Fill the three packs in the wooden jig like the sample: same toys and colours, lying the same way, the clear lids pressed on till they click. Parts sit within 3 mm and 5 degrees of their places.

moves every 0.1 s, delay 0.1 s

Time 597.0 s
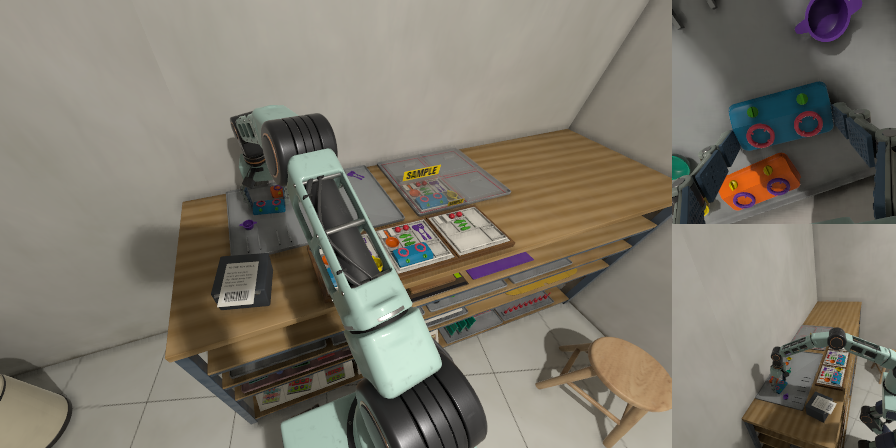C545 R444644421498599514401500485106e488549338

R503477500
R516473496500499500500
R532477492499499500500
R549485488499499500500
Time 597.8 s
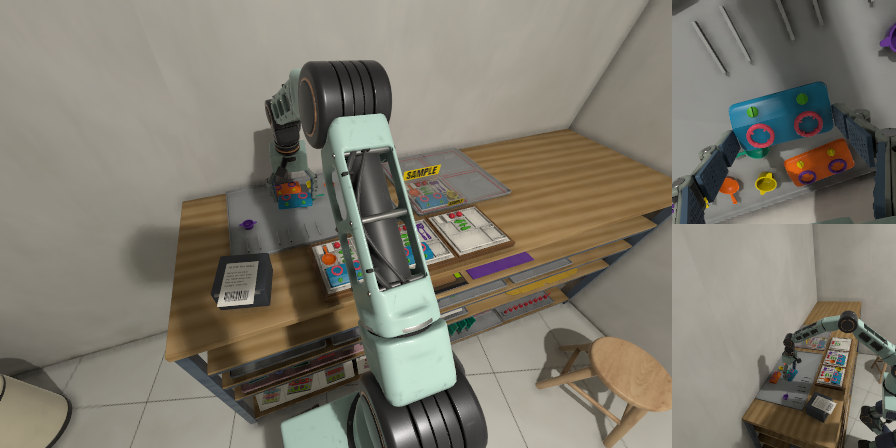C545 R474632413497599515402499482106e509526328

R565500484499498499500
R564500484499498500500
R563500483499498500500
R563500484499498499500
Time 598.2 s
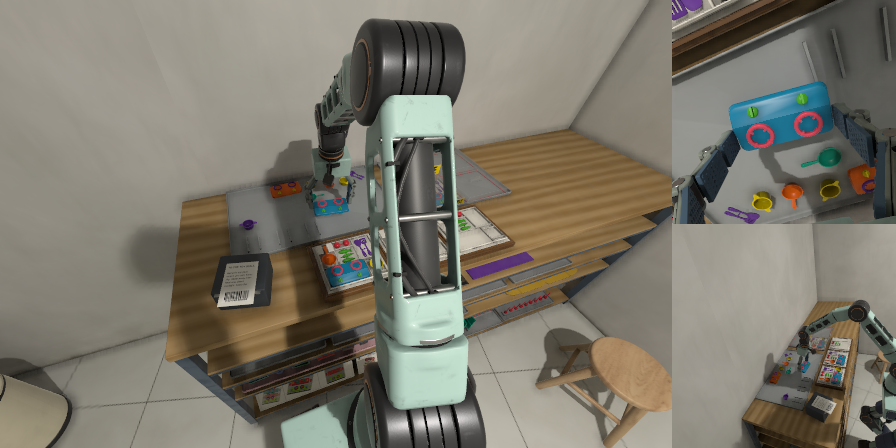C545 R499632407496599514402499478106e520520322

R563500484500498499500
R562500484500498500500
R563500484499498500500
R563500484499498499500
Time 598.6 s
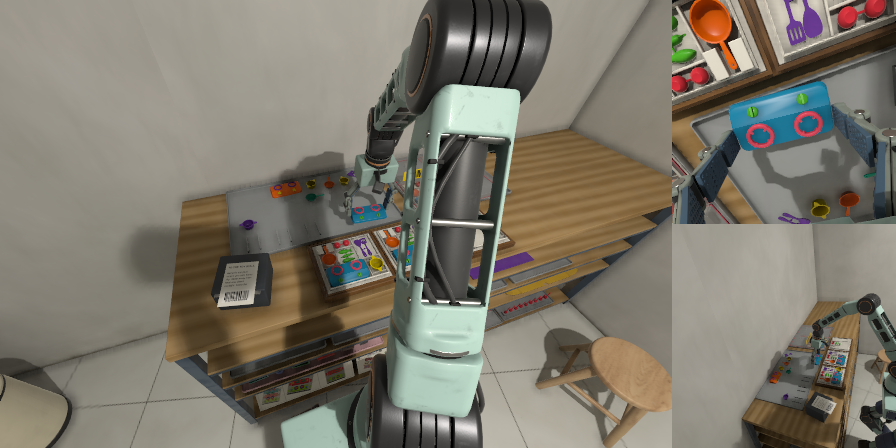C545 R531632399496599514403499475106e534515315

R565500483499498499500
R563499484500498499500
R564500484500498500500
R563500484500498500500
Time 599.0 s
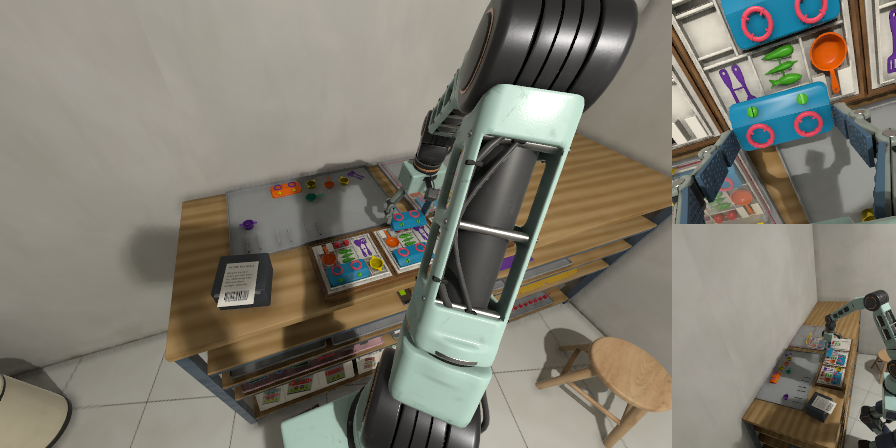C545 R559632392496599514404500471106e545515311

R563500484500498499500
R562501484
R557502485500499499500
R544503489
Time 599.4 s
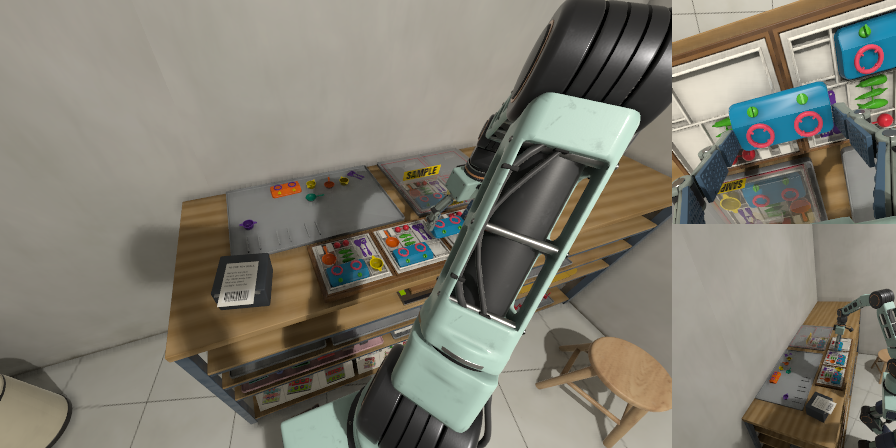C545 R584632386495599514405500469106e554517309

R529504493500499500500
R513503497
R504501499500500499500
hold
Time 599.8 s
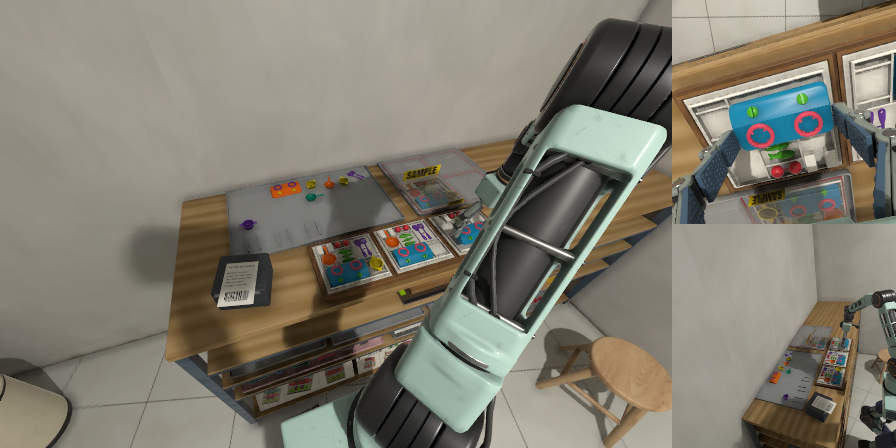C545 R598634383495599514405500467106e561520309

hold
R500506500
R500512500
R500513500
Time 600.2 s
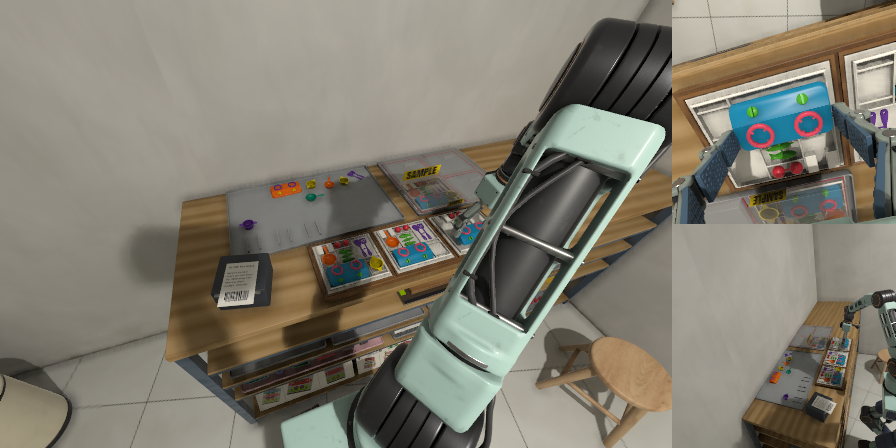C545 R598634383496599514405500468106e561520309

R500509500
R500505500
R500503500500500500510
R500501500500500500505
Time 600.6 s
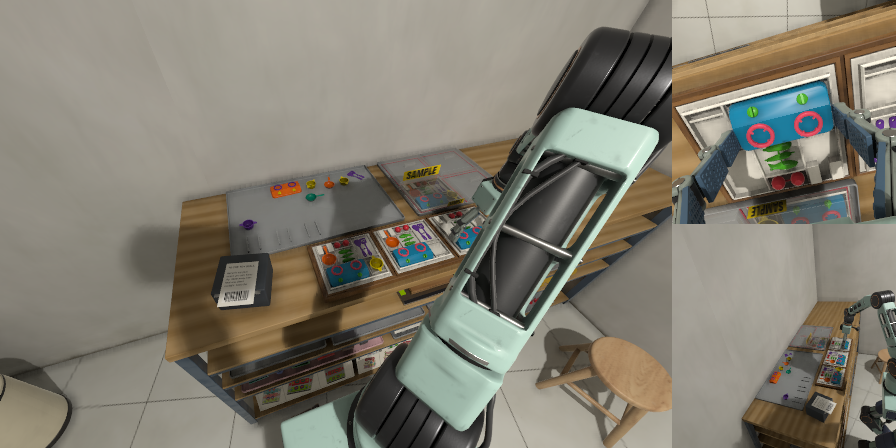C545 R598639383496599514405500468106e562522311

R500500500
hold
hold
hold
R500491500
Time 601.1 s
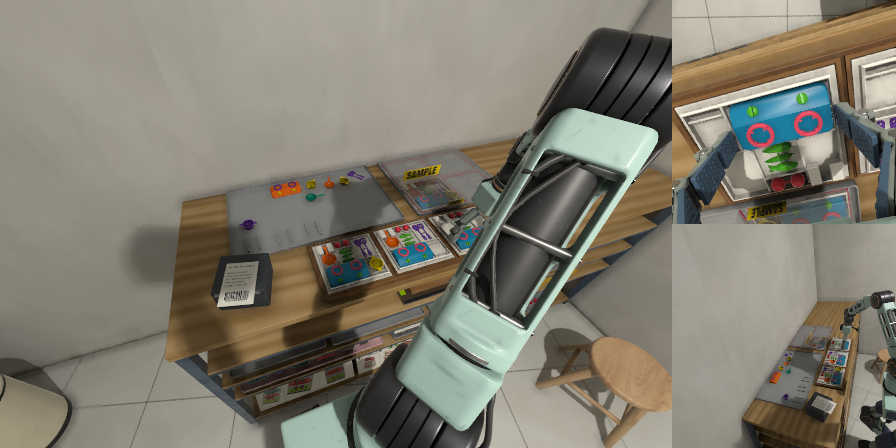C545 R598639383496599514405500468111e562522311

R498482502500500500460
R485481510500500500460
R470487519500500500460
R457493528501500501460
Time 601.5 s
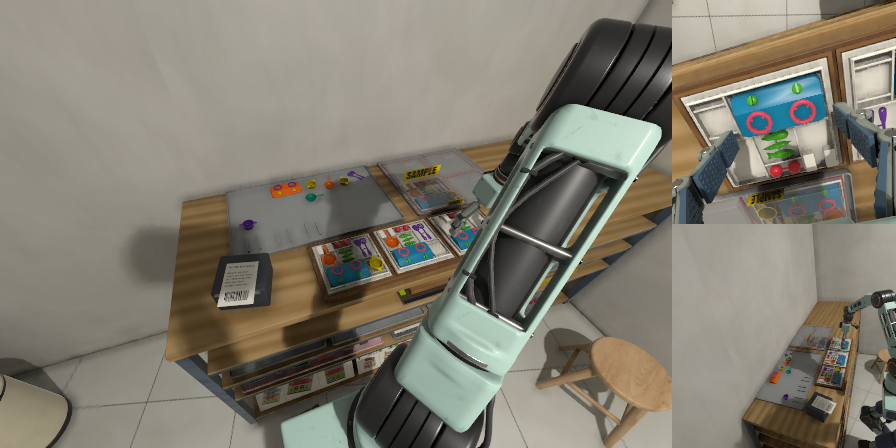C545 R593633386495599514405500468098e557519311

R451498533501500501460
R449500534501500500468
R446500536502501500500
R447500534502501501500
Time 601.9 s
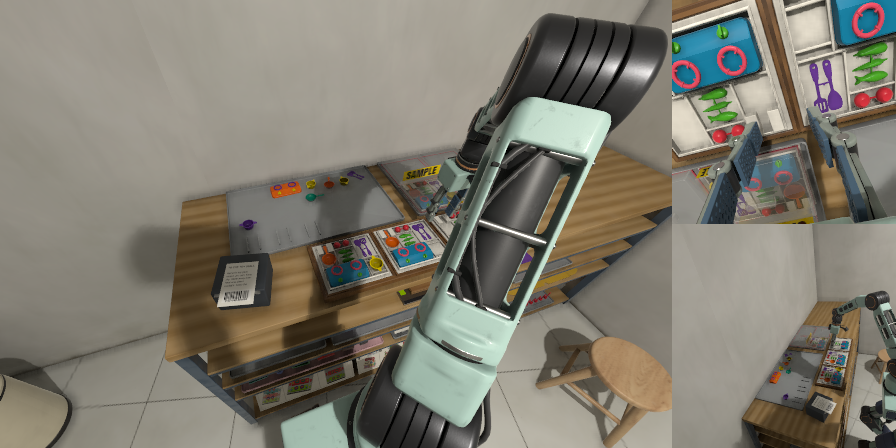C545 R574632398495599515405500468049e551520315

R446501535502500501500
R447500536502500501500
R448499535502501501500
R447500535502501501500
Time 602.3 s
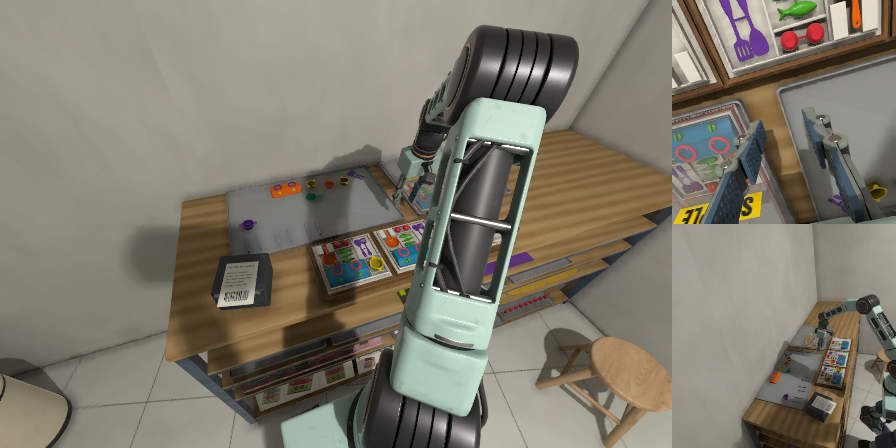C545 R548631415494598517405500469046e540525326

R447501535503500500500
R447500535503500500500
R448500534502501501500
R447500536502501501500
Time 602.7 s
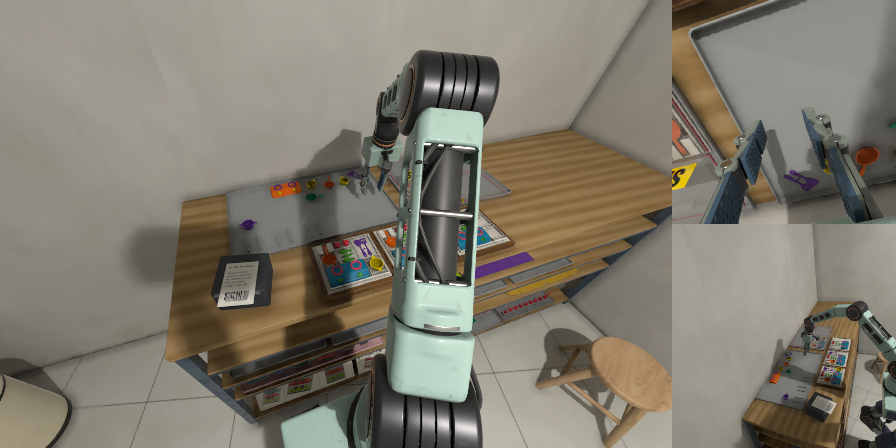C545 R527632428494598520405501470046e532530333

R448501535502500501500
R449501533503500501500
R453503531
R466507522
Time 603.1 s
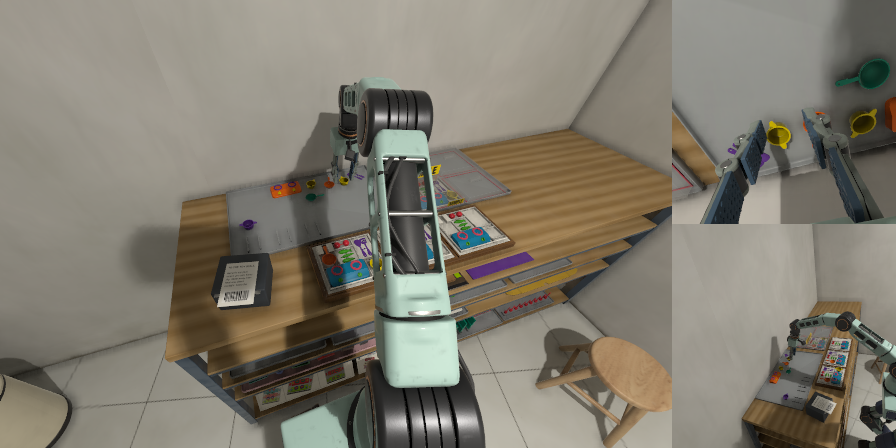C545 R504632444493597522404500471046e520544343

R480510514
R493506507
hold
hold
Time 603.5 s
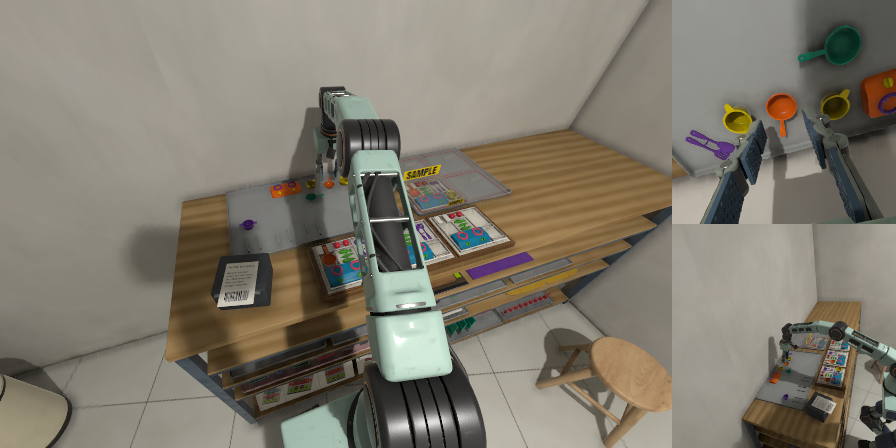C545 R494635450493597522404500471046e514555349

hold
R500500500
hold
R500504500
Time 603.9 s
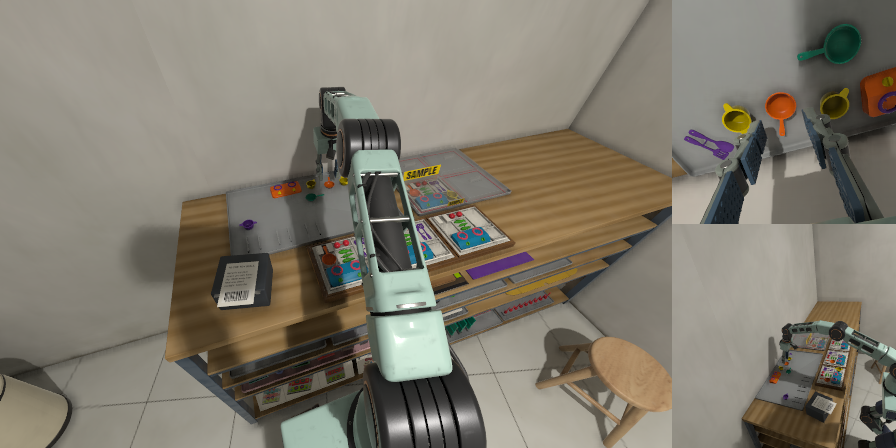C545 R494635450493597523404500471046e514555349

R501512500500501500500
R501517500
R500514500
R500509499
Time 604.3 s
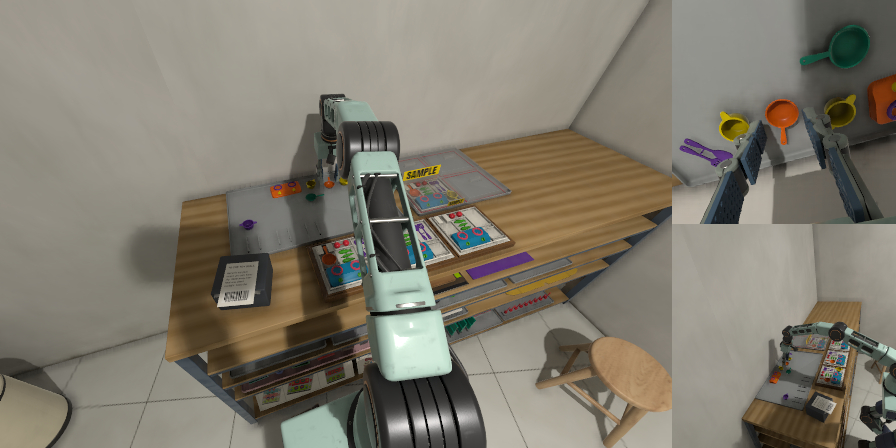C545 R494641450493597523404500472046e514556349

R500506500
R500503500
hold
R500500500500500500488
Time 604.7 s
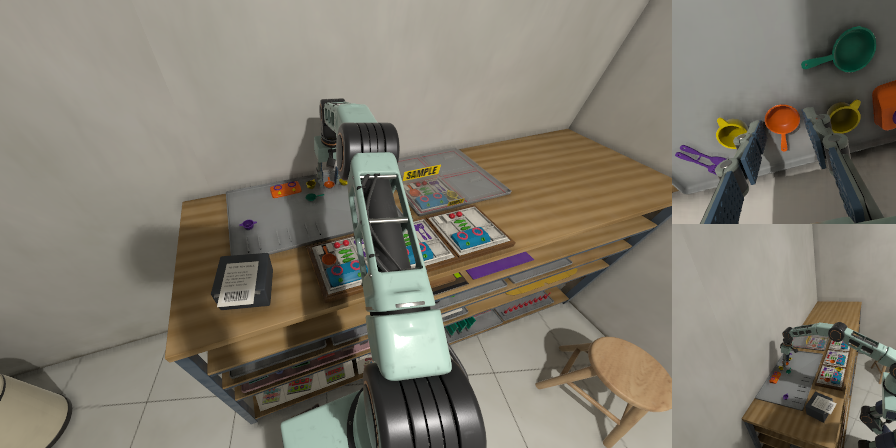C545 R494642450493597523404500472046e514557349

hold
hold
hold
hold
R500500500500500500495
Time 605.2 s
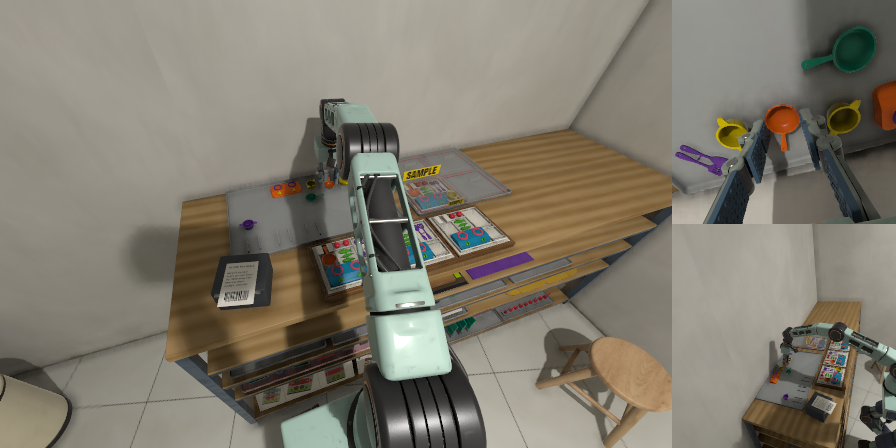C545 R494642450493597523404500472037e514557349

hold
hold
R500489500
R502477498
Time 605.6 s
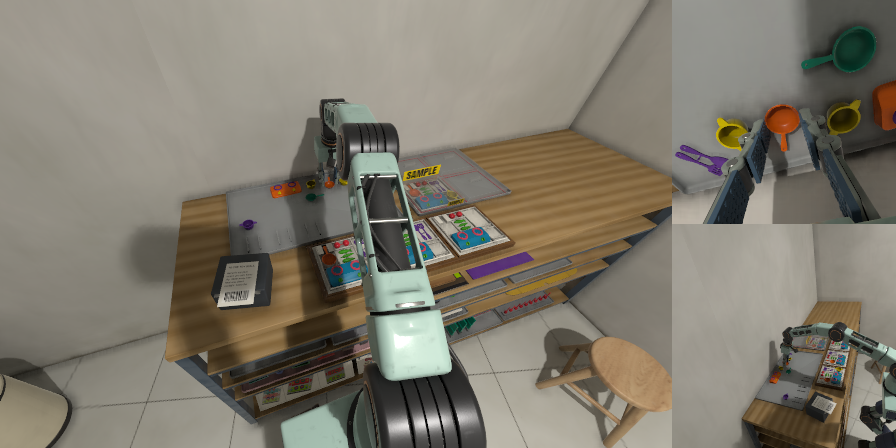C545 R494642450493597523404500472037e514557349

R512473491500499500500
R525476484500498500500
R540485475500497500500
R549494469499497500500e533463477
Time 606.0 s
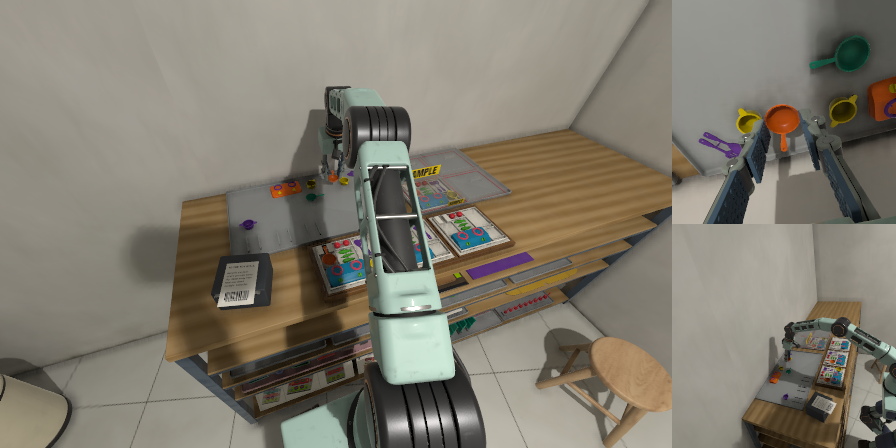C545 R499632447493597524405500470037e517547345

R553499466499496500500
R553500466499496500500
R551500466498496500500
R552500466498495500500
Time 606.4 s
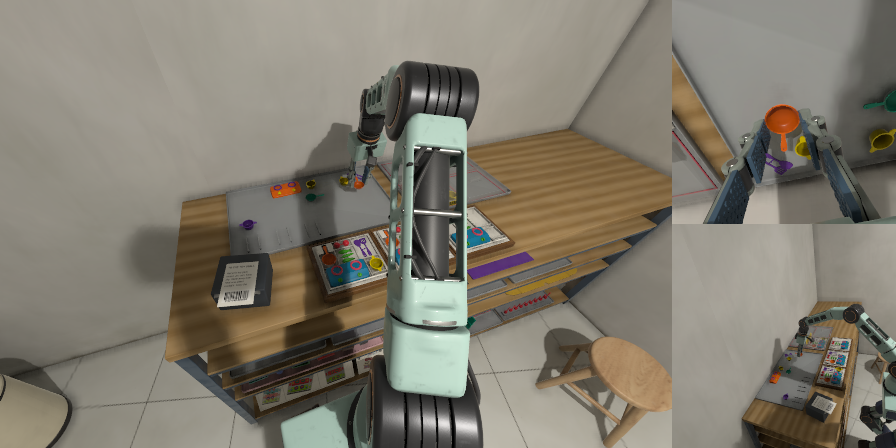C545 R525631431492597523407500464037e535529332

R553500465499495500500
R554500465499495500500
R552500466499496500500
R552501466499496500500
